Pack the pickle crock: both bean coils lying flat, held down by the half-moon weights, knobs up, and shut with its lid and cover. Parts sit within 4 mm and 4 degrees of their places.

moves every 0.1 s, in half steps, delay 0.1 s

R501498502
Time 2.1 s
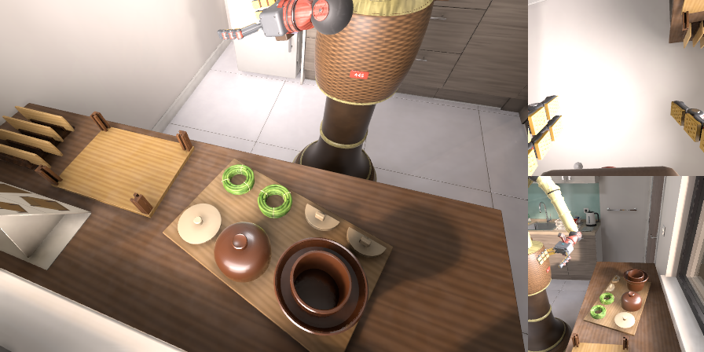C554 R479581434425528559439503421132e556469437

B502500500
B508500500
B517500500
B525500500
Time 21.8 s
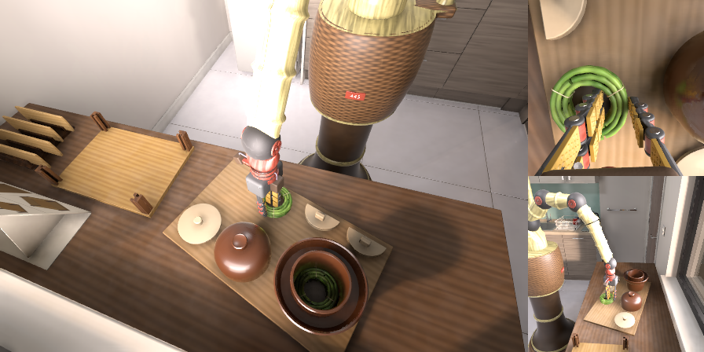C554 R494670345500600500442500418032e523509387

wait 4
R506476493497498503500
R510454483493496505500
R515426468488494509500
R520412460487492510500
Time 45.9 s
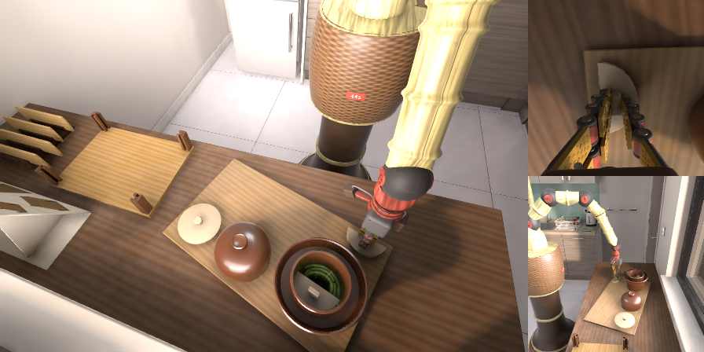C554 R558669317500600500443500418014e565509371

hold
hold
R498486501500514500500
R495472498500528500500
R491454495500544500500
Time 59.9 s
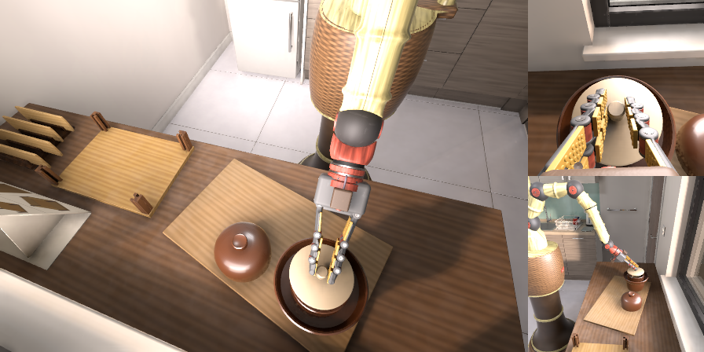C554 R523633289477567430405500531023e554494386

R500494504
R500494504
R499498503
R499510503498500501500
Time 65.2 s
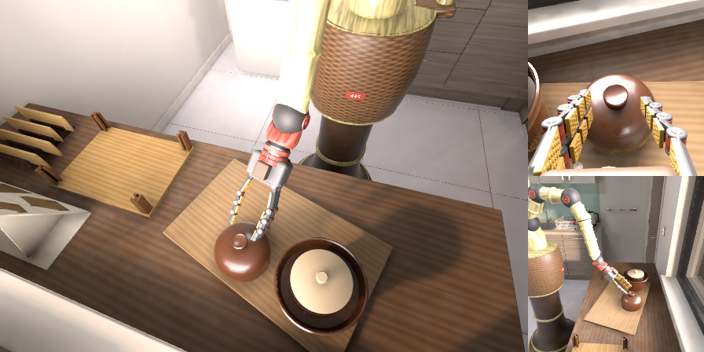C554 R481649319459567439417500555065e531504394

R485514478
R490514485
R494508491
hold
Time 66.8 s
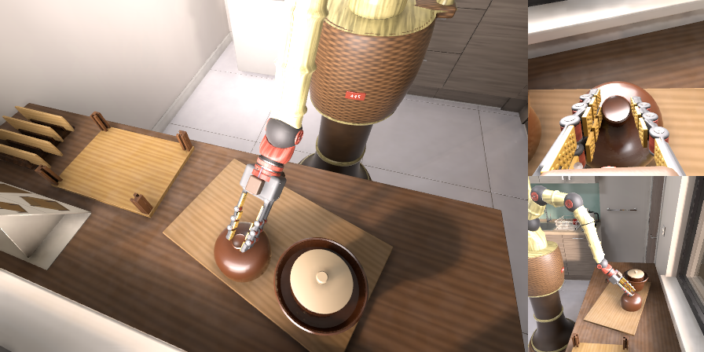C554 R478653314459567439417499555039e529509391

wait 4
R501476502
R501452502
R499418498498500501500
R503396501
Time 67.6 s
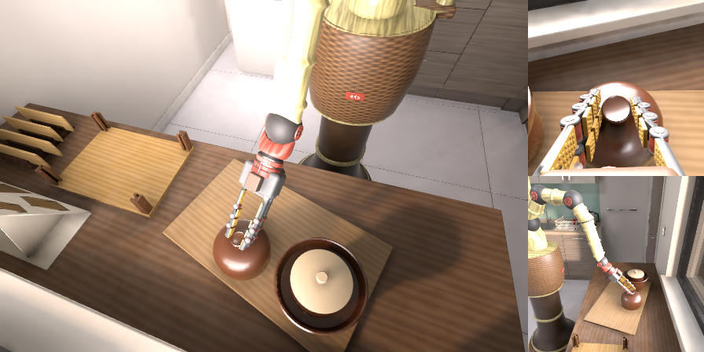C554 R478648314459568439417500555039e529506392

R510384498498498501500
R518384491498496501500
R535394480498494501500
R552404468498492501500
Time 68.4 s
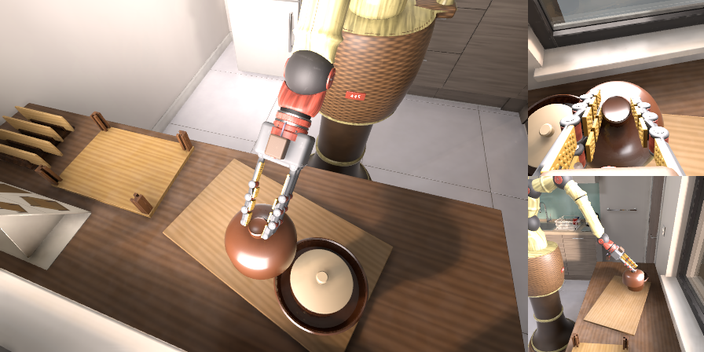C554 R495613305466568435411500546039e544479402

R596472449498482501500
R594484449498482501500
R584508456498484501500
R569528464498488501500
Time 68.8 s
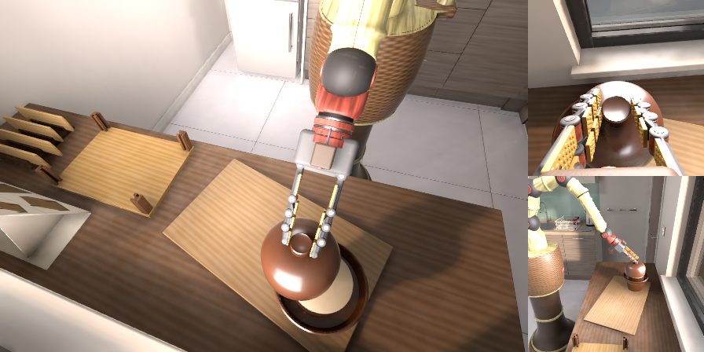C554 R516610293475568431406500534039e554477398

R549536476500492500500
R529528486500494500500
R511510496
hold
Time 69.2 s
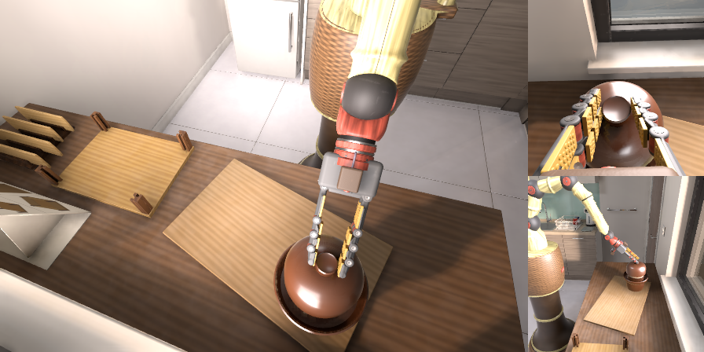C554 R523617289477568430405499530039e556482394

hold
hold
hold
hold
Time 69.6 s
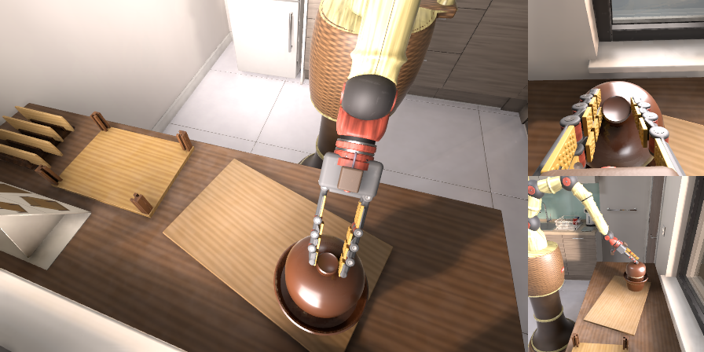C554 R523617289478568430405499530039e556482394

R497496503
R497494503
R497494503497500499500
hold
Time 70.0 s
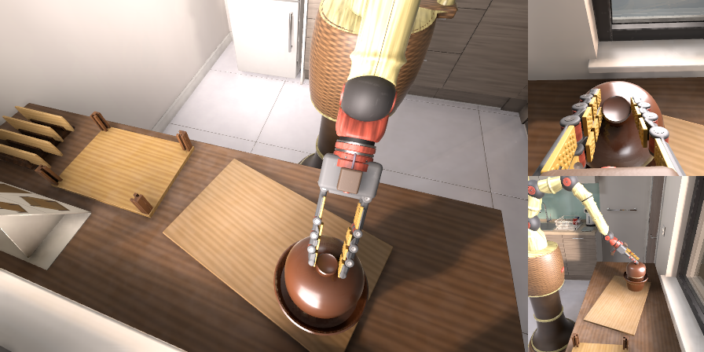C554 R523617289478568430405500530039e556483394

hold
hold
R500506504
R500518504
R500532504
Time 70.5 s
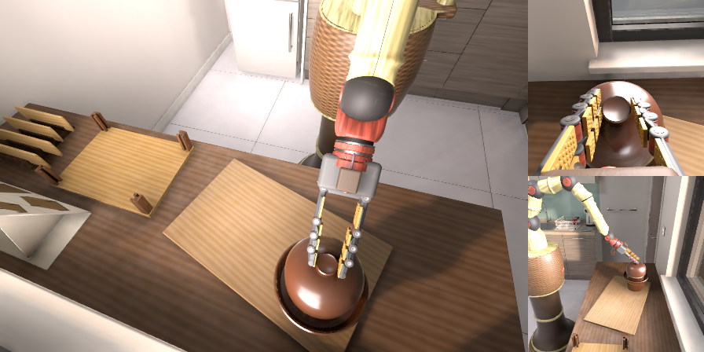C554 R523619289478567430405500530039e555484392

R499536503
R500534504
R500526506
R500514504
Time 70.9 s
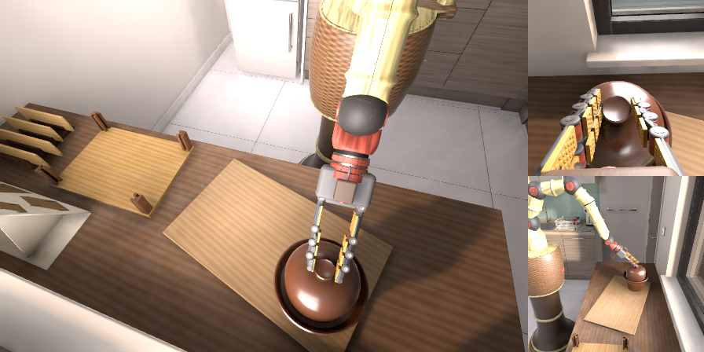C554 R523626289478567430405500530039e554489390

R500512504500500500523
R499506503
hold
R500496504500500500500
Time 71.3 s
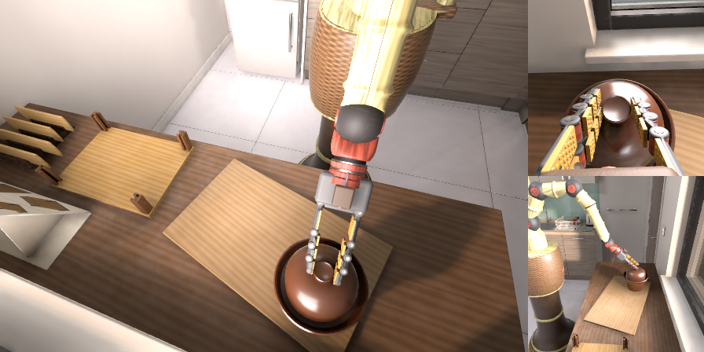C554 R523630289478567430405500530039e554492388

hold
R500496504
hold
hold
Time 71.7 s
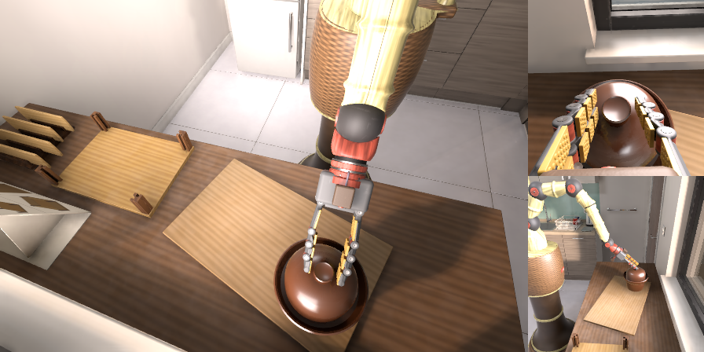C554 R523629289478567430405500530054e554492388

hold
hold
hold
hold
R500496504
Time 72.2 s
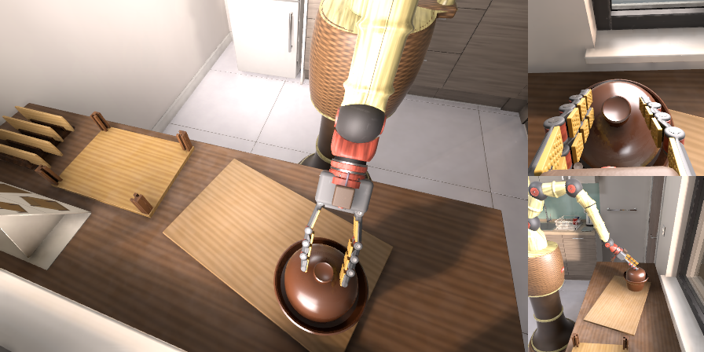C554 R523630289478567430405500530062e554492388

R500496506
hold
hold
hold
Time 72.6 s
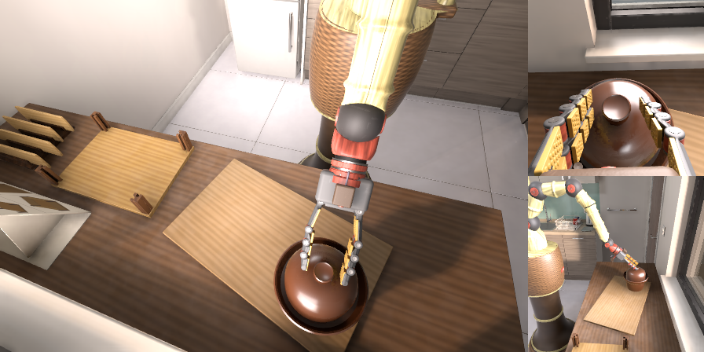C554 R523630289478567430405500530062e554492388

R502486516500500500540
R509476533500500500540
R515464552500500500540
R520460565500500500540
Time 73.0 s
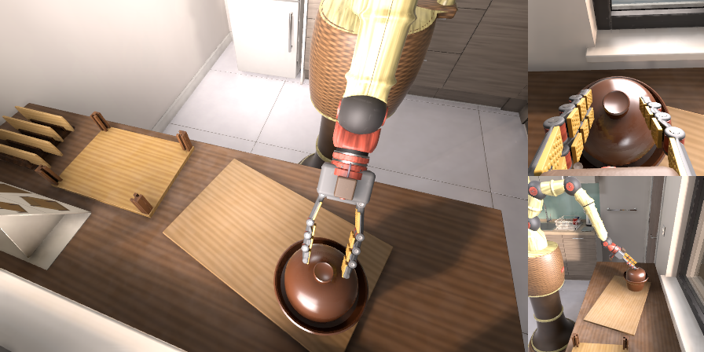C554 R525626295478567430405500530067e555487392

R522458575500500500540
R523460579500500500535
R522462575
R520468565
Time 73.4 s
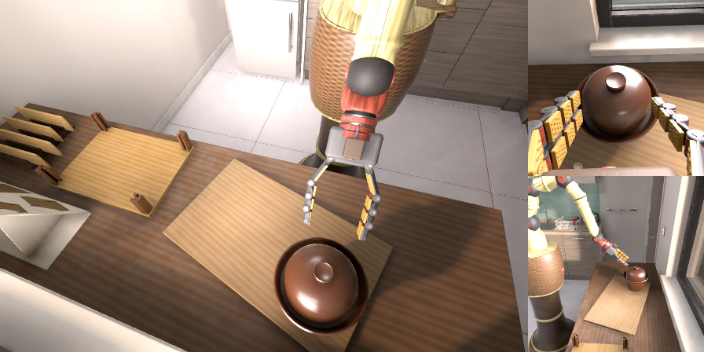C554 R529619308478567429405500530096e558479400

R513476549
R509484533
R503492518
hold
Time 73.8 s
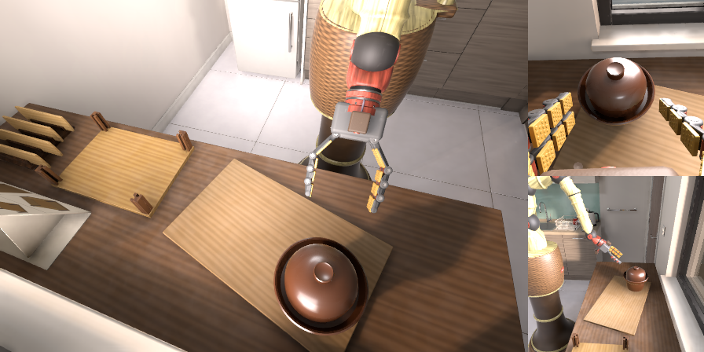C554 R532615317478567429405500530110e560473407

hold
R499496503
hold
hold
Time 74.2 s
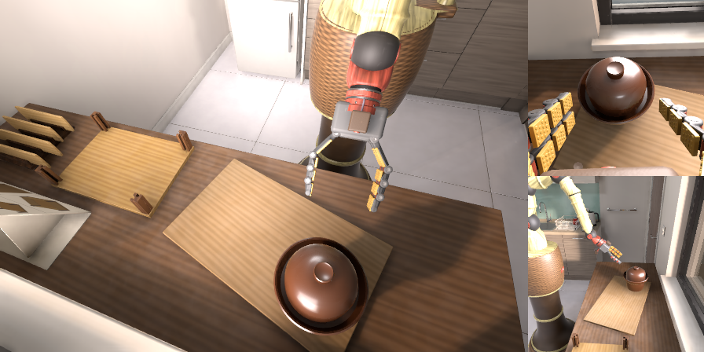C554 R532614317478567430405500530110e560472408

hold
hold
hold
hold
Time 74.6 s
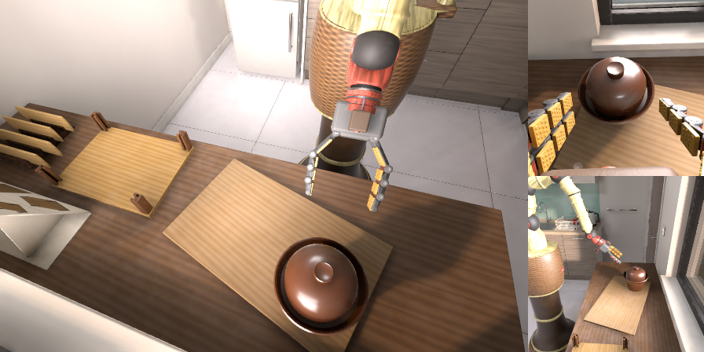C554 R532614318478567430405500530110e560472408

hold
hold
hold
hold
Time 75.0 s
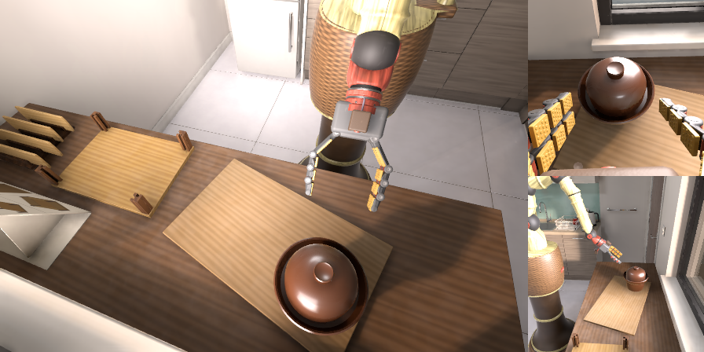C554 R532614318478567430405500530110e560472408

done
